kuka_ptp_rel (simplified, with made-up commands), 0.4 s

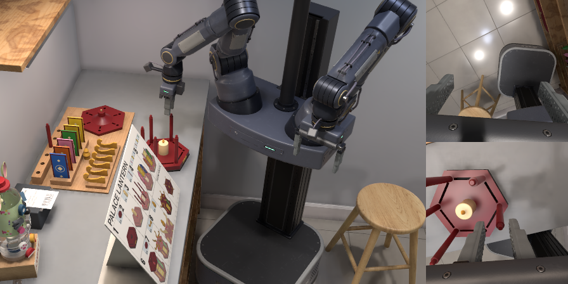R joints -53 52 -100 142 57 43 -16, 252 -311 169, 3 -6 -100, -93 -36 0, 30. L joints 2 0 0 114 -22 67 7, 343 285 310, 0 0 -100, 0 -100 0, 110. Torso joints 585. Base. Camera 1508 696 1292, -66 -43 -62, -58 82 5

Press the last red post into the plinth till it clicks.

R: PTP_REL {A1 12.73, A2 -0.70, A3 4.72, A4 -16.07, A5 -4.72, A6 5.83, A7 2.40}
L: PTP_REL {A1 0.03, A2 -0.06, A3 -0.03, A4 0.01, A5 0.02, A6 0.01, A7 -0.09}
